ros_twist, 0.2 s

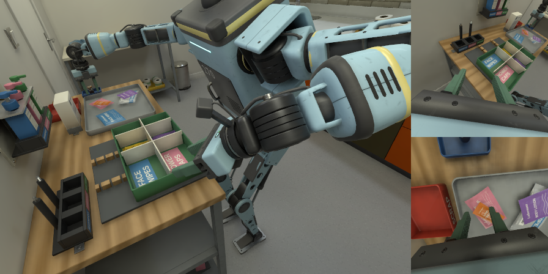R 570 -595 901, 0 0 -100, -99 -16 0, 43. L 358 363 1048, 55 -61 -57, -73 -68 2, 60. Base. Camera 440 701 1352, -29 -75 -59, -90 42 -9

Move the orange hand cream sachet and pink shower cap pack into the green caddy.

right_twist: {linear: {x: 0.002, y: 0.001, z: 0.001}, angular: {x: 0.00, y: -0.03, z: -0.01}}
right_gripper: {position: 0.043}
left_twist: {linear: {x: 0.000, y: 0.002, z: -0.002}, angular: {x: 0.00, y: 0.00, z: 0.00}}
left_gripper: {position: 0.060}
cmd_vel: {linear: {x: 0.000, y: 0.000}, angular: {z: 0.00}}
